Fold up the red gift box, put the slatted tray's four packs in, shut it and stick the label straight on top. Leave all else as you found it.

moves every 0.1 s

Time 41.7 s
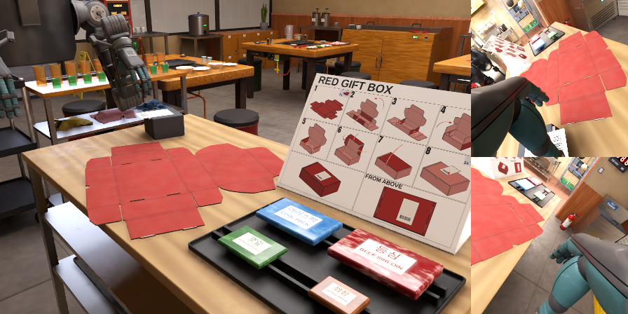C522 R357561493500600500568500426096t515488623i521606624m504606625r487607622e260555502 L414570573499600500433500574096t515512623i521394624m504394625r487393622e389591647

hold
R500498500 L500498500
R500494500e500494500 L500494500e500494500
R500489500e500488500 L500489500e500488501
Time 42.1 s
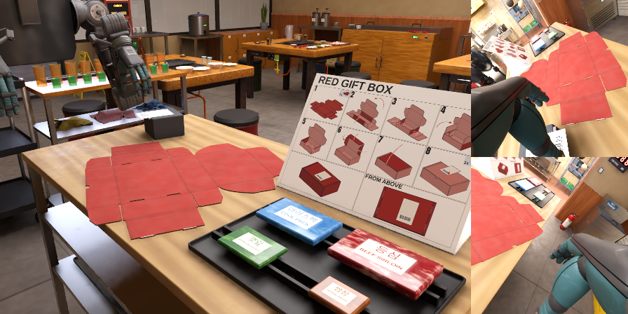C522 R357559493500600500568500426096t515488623i521606624m504606625r487607622e260555502 L414568573499600500433500574096t515512623i521394624m504394625r487393622e389590647

R500483500e499483500 L500484500e499483501
R500479500e501480500 L500479500e500480499
R500474500e502477499 L500474500e502477496
R500474500e502477499 L500473500e503477495
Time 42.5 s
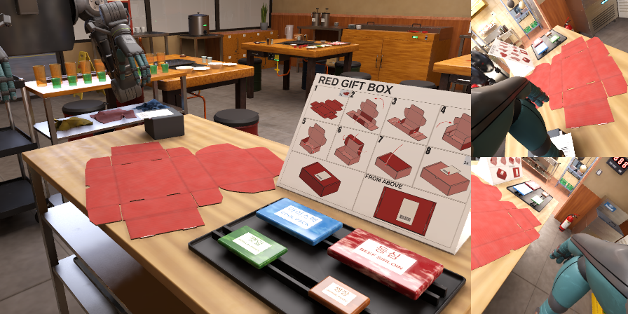C522 R357551493500600500568500426096t515488623i521606624m504606625r487607622e260546502 L414560573499600500433500574096t515512623i521394624m504394625r487393622e390582646

R500476500e501478499 L500476500e501478497
R500479500e500479500 L500479500e500479500
R500480500e500479500 L500480500e500479501
R500481500e500480500 L500481500e500479501
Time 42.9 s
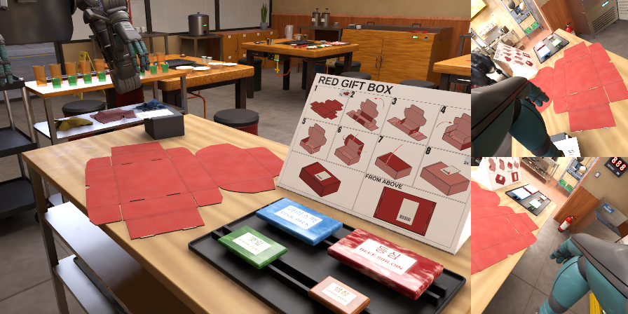C522 R357540493500600500568500426096t515488623i521606624m504606625r487607622e260537501 L414549573499600500433500574096t515512623i521394624m504394625r487393622e390572645

R500481500e500480500 L500481500e499480501
R500480500e500480500 L500480500e500480500
R500480500e500480500 L500480500e500480500
R500479500e500480500 L500479500e500480500
